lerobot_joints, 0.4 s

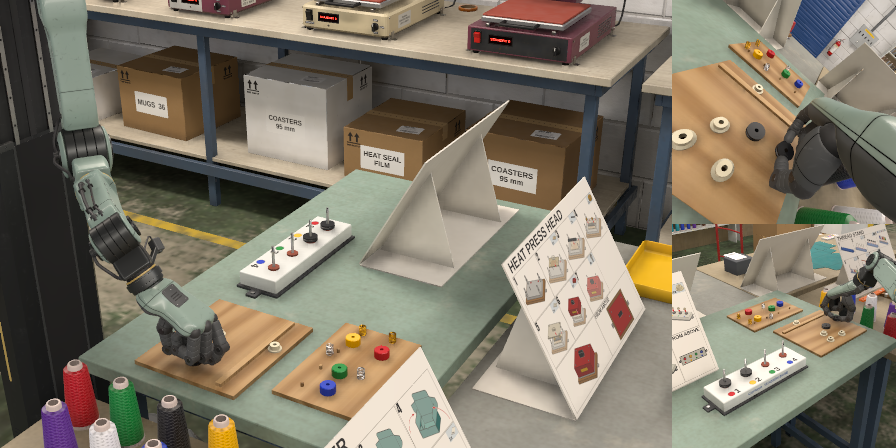R joints 35 6 85 28 -66 -50, 543 -200 19, 0 0 -100, 99 17 0, 14, tips 22 33 129, 24 78 131, 8 53 81, -13 49 72. Torso joints 836. Base. Camera 1587 -1248 988, -52 74 -43, 82 57 -2
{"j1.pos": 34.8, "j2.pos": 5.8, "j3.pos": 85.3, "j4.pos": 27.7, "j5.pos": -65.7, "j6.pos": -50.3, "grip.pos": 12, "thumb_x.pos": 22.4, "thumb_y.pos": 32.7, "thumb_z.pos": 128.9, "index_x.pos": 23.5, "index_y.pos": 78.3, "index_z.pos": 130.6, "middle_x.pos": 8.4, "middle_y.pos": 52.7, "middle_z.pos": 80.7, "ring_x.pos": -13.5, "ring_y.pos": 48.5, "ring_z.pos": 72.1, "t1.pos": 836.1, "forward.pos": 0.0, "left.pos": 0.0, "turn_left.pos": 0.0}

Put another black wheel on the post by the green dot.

{"j1.pos": 29.0, "j2.pos": 0.2, "j3.pos": 99.0, "j4.pos": 23.6, "j5.pos": -70.5, "j6.pos": -40.9, "grip.pos": 0, "thumb_x.pos": 22.4, "thumb_y.pos": 36.9, "thumb_z.pos": 127.4, "index_x.pos": 24.5, "index_y.pos": 72.4, "index_z.pos": 128.4, "middle_x.pos": 8.4, "middle_y.pos": 53.8, "middle_z.pos": 75.8, "ring_x.pos": -13.5, "ring_y.pos": 50.3, "ring_z.pos": 67.6, "t1.pos": 836.1, "forward.pos": 0.1, "left.pos": 0.0, "turn_left.pos": 0.0}
